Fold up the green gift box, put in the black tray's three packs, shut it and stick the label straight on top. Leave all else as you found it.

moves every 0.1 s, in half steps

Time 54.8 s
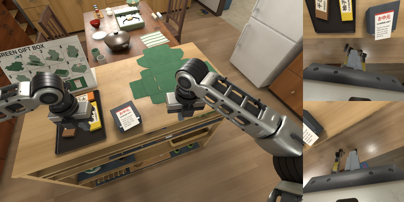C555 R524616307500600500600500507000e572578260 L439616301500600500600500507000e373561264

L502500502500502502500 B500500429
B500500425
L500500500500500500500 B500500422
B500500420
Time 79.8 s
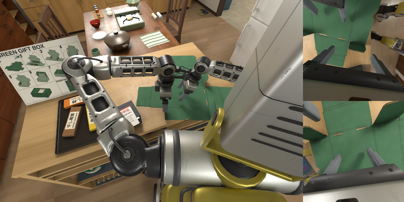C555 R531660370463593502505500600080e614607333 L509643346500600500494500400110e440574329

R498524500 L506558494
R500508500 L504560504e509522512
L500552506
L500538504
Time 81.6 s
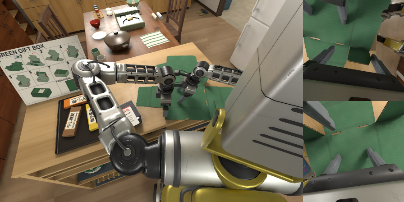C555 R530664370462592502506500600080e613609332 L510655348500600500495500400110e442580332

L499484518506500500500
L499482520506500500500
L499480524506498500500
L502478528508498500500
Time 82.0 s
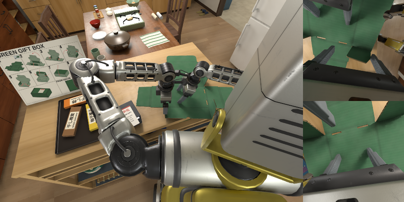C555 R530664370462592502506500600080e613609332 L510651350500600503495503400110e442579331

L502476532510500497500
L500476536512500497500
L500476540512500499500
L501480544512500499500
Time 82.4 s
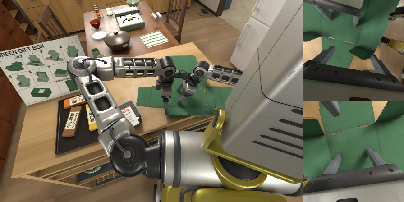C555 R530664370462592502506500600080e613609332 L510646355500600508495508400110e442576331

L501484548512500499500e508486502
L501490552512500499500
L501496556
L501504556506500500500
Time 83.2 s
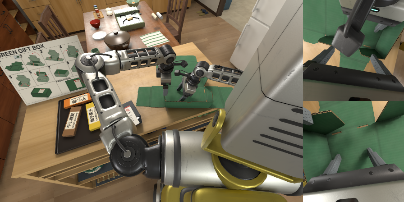C555 R530664370462592502506500600080e613609332 L511644374501599514495514401110e448576334

L500468540496500500500
L504468564492500500500
L505490588490500501500e558504527
L505536584488500501500e564526530
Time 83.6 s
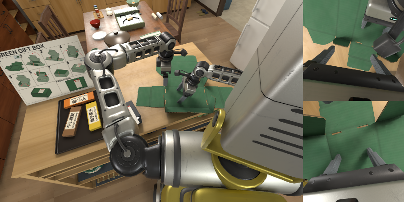C555 R530664370462592502506500600080e613609332 L512638387500600509495509401110e456576338

L502574564488500501500e560548529
L500582536490500501500e543548519
L501568514492500500500e525536509
L500540504e510518503
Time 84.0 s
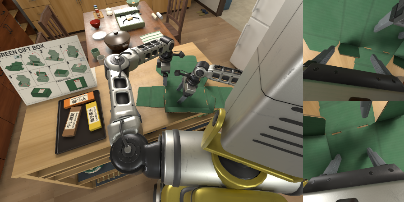C555 R530664370462592502506500600080e613609332 L512653396500600500495500400110e465585342

hold
L498504502
hold
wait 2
L498504504
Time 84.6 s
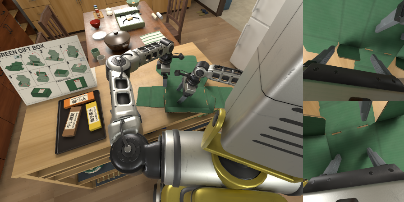C555 R530664370462592502506500600080e613609332 L512654396500600500495500400110e466586343

L498506506
hold
hold
hold
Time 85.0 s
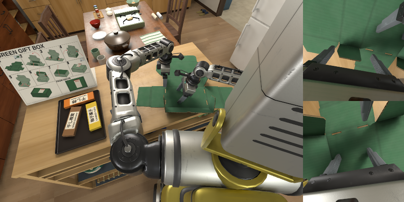C555 R530664370462592502506500600080e613609332 L512655396500600500495500400110e466586343

L500502494
L499502486
L497496486498500500500
L497492488496500500500
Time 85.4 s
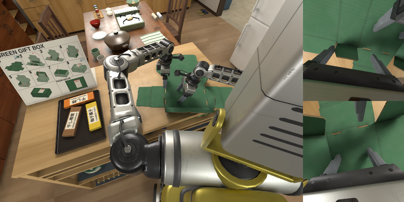C555 R530664370462592502506500600080e613609332 L512654394500600500495500400110e464585342

L499488488492500500500
L499486484492500500500
L499484482490500499500
L499482478488500499500
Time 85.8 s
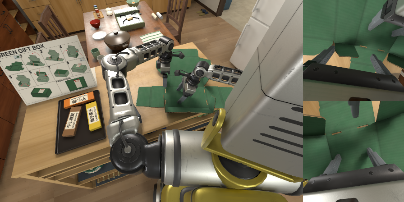C555 R530664370462592502506500600080e613609332 L512650391500600496495496400110e463584342

L501482476486500501500
L500480474486500501500
L498478470484500501500
L498478466484500501500
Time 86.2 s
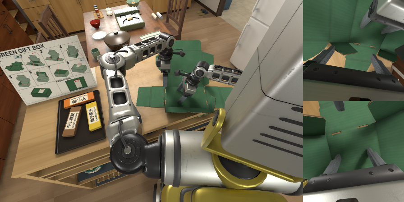C555 R530664370462592502506500600080e613609332 L511645386500599488496488401110e462582341

L498480462482500501500
L498484458482500501500
L497490454486502501500e484490493
L497496450488502501500e479490491
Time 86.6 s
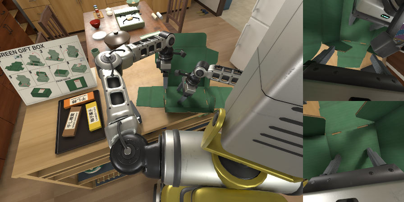C555 R530664370462592502506500600080e613609332 L511641377499598479495479402110e460580340

L497504450e475494489
L495512450
L495518454
L498520460
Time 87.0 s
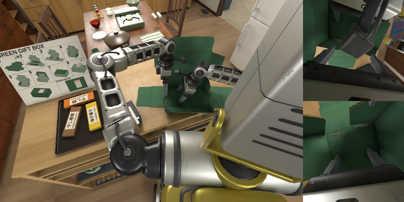C555 R530664370462592502506500600080e613609332 L511643367499597478495478403110e454579338

L499516476
L498510492
hold
hold
R502508496
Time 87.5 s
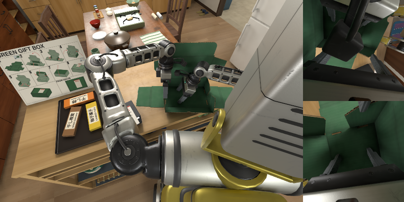C555 R530664370462592502506500600080e613609332 L511643365499597477495477403110e452580337

R506482496
R515448491500500496500
R525418488502500494510
R543422477501500488500e532444500
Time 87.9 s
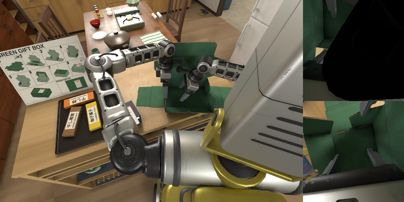C555 R533654368465593502505500600090e616604333 L510643365499597477495477403109e452580337

R556434467503500482500 L500506500
R566448458503500478500
R571456454501500476500
R575462451501500476500
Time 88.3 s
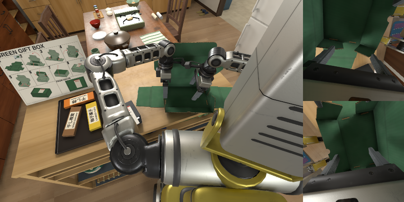C555 R547641359479598505505496600090e625594331 L510643365499597477495477403109e452580337

R577468451503500478500
R579484453503500478500
R578506457501500478500
R558542470499502482500e529502482
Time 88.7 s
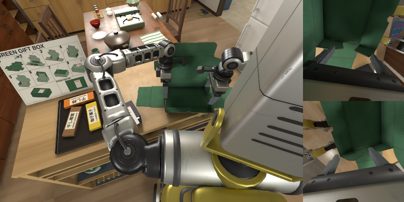C555 R564637349495600507505493600090e635589325 L510644365499597477495477403109e452580337

R535568490499500488500
R517546515504500494500
R508508534508500498500
R502486542508500500500
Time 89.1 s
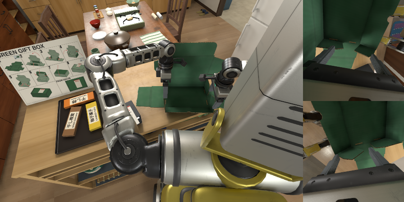C555 R569646351500600510505490599090e637591324 L510644365499597477495477403109e452580337

R500482542508500500500
R503488544508500500500
R503494546506500500500
R503502550504500500500
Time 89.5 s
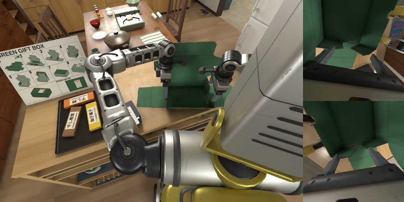C555 R569643360500599514505486599090e635590325 L510644365499597477495477403109e452580337

R503508550 L500506502
R503516548 L501510512502500500500
R500520542 L501514520506500500480
R502518528 L502520526512500499500
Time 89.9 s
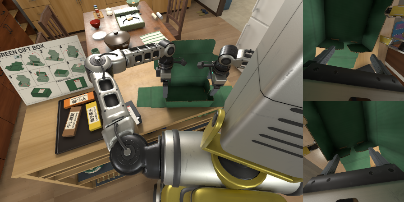C555 R569644370501599515505485599090e632591327 L510644366499598481495481402098e452580337

L501522524518500499469
L501524518522500499500
L501520512520500499491
L500520508514500499500
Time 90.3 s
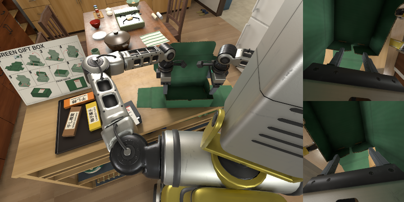C555 R570644371500599515505485599090e632591327 L511647370500600496495496400056e450580336

R500510500 L500516506510500499494e494498496
L498520502e496502498
Le502504502
hold
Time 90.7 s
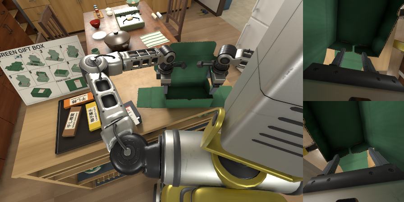C555 R570645372500599516505484599089e632591327 L511647370500600501495501400049e449579335

hold
R500492496
R504476492500502500500
R519466487500516502500
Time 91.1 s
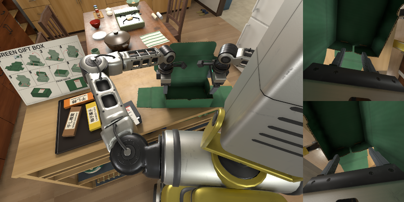C555 R570642371501599516505484599090e632590327 L511647370500600501495501400049e449579335

R537466482498532502460e529478480 Le502506502
R553478481496548504460e535484476
R561492480494558504460e542498469
R565502480494560504460e540502468
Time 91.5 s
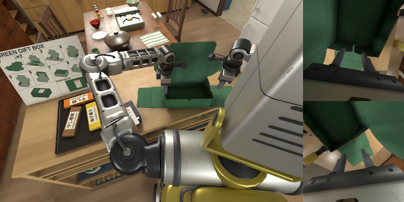C555 R580637366503599513538487592035e640588322 L511647370500600500495501400049e449578335

R565508482494560504465e540502466
R565512488494560506500
R566514492494560506500
R564520496494560504500
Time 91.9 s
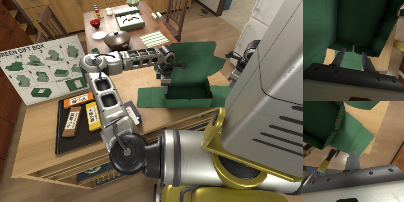C555 R595639363503600508575492566000e649589314 L511647370500600501495501400049e449578335

R562522502494562504500
R563526508494562504500
R559532511494560504500
R551542511496560504500
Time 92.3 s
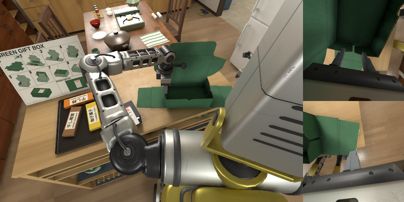C555 R608645364502600502597498526000e654592308 L511647370500600501495501400049e449578335

R543550509496556504500
R529558508498540502500e506512492
R514562505498520500500
R506554502
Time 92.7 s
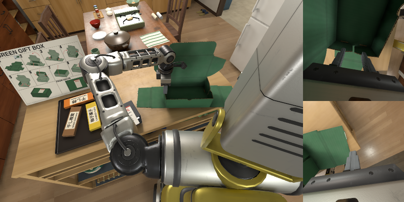C555 R615657366500600500600500496000e655596306 L511647370500600501495501400049e449579335

R502544502500502500500
R498536502
R498530502
R500518500
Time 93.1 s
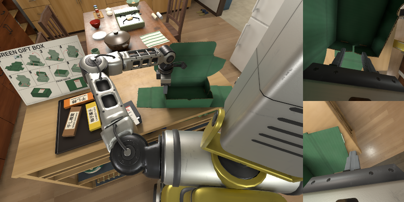C555 R615665366500600500600500495000e654599307 L511647370500600501495501400049e449579335

hold
hold
R491504513500496500500
R481504523500492500500
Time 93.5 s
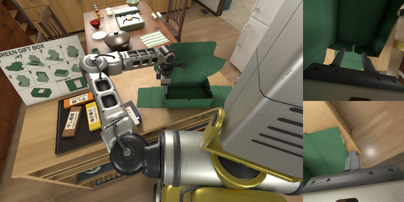C555 R615665366500600500600500496000e654599307 L511647370500600501495501400049e449579335

R481502521
R489500511
R490484505
R486466505
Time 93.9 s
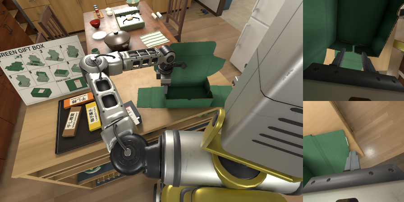C555 R613664369501600500600499498000e652599310 L511647370500600501495501400049e449579335

R478456503
R470454502
R460452502
R460458502
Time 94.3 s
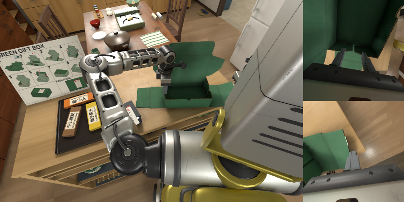C555 R609654369501600500600499498000e651596311 L511647370500600501495501400049e449579335

R494496500
R532540500
R542566500e515518479
R530566500498500504500e507516488
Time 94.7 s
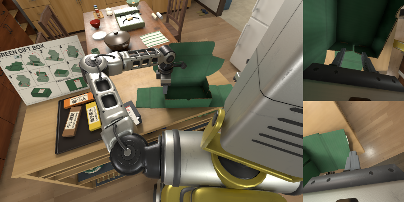C555 R612660369500600500600500498000e652597309 L511647370500600501495501400049e449579335

R506538502499500514500
R486504503502500526500
R476466501502500534500
R472440502500500536500
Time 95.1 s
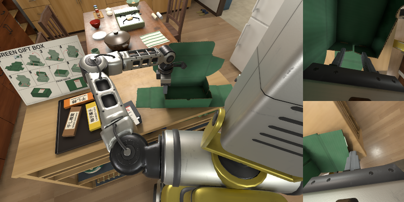C555 R611662369484599501599516498000e654599306 L511647370500600501495501400049e449578335

R468432502500498538500
R460434502500498536500
R448432503502500528500
R434430504501500516500
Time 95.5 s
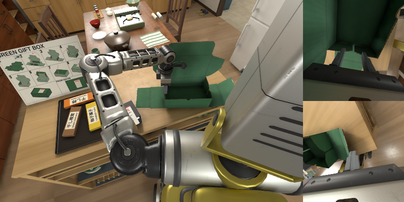C555 R603647369460592501592540499000e656598304 L511647370500600501495501400049e449578335

R428436504500500494500
R426444502499500476500e461462556
R420454503500500466500e446454567
R416464505502502462500 L498518500
